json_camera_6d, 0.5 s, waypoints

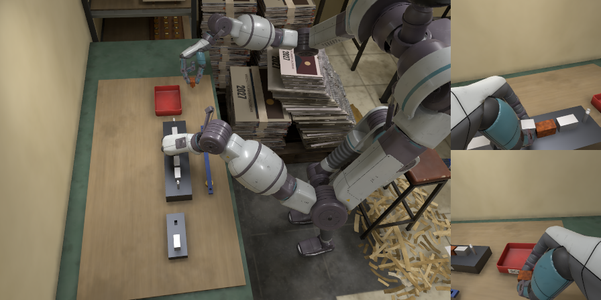R -139 -296 1500, -1 97 26, -100 1 -8, 5, tips 21 39 153, 24 74 155, 9 55 79. L -179 -5 1287, -15 19 97, 98 -12 18, 4, tips 21 -40 153, 24 -75 155, 9 -56 78. Camera 1126, 6 -60 -80
{"right": {"position": [-0.139, -0.296, 1.500], "rotation": [0.076, 0.257, -0.963, -0.997, 0.010, -0.076], "gripper": 0.005, "thumb": [0.021, 0.039, 0.153], "index": [0.024, 0.074, 0.155], "middle": [0.009, 0.055, 0.079]}, "left": {"position": [-0.179, -0.005, 1.287], "rotation": [-0.150, -0.974, 0.169, 0.977, -0.120, 0.175], "gripper": 0.004, "thumb": [0.021, -0.040, 0.153], "index": [0.024, -0.075, 0.155], "middle": [0.009, -0.056, 0.078]}}

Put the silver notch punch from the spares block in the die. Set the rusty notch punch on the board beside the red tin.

{"right": {"position": [-0.142, -0.270, 1.535], "rotation": [0.074, 0.254, -0.964, -0.997, 0.004, -0.076], "gripper": 0.000, "thumb": [0.023, 0.055, 0.148], "index": [0.026, 0.058, 0.149], "middle": [0.009, 0.054, 0.079]}, "left": {"position": [-0.179, -0.005, 1.287], "rotation": [-0.149, -0.975, 0.162, 0.977, -0.120, 0.175], "gripper": 0.000, "thumb": [0.024, -0.059, 0.147], "index": [0.027, -0.058, 0.150], "middle": [0.009, -0.056, 0.078]}}
